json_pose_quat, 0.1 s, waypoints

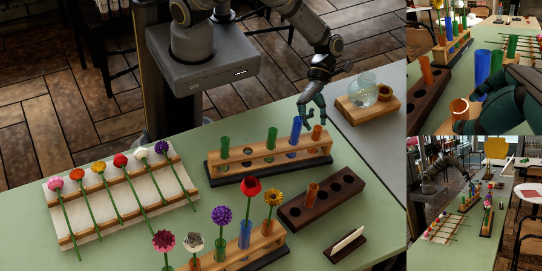R 490 177 117, 70 -1 -71, 1 -100 3, 19, tips 12 17 105, 12 61 105, 5 37 62. Base. Camera 1194 -455 1102, -60 26 -75, 40 92 0
{"arm": {"position": [0.490, 0.177, 0.117], "rotation": [0.010, 0.924, 0.009, 0.381], "gripper": 0.019, "thumb": [0.012, 0.017, 0.105], "index": [0.012, 0.061, 0.105], "middle": [0.005, 0.037, 0.062]}, "base": [0.000, 0.000, 0.000]}

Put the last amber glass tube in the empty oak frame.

{"arm": {"position": [0.473, 0.171, 0.156], "rotation": [0.014, 0.924, 0.011, 0.383], "gripper": 0.020, "thumb": [0.012, 0.016, 0.105], "index": [0.012, 0.062, 0.105], "middle": [0.005, 0.037, 0.061]}, "base": [0.000, 0.001, -0.001]}
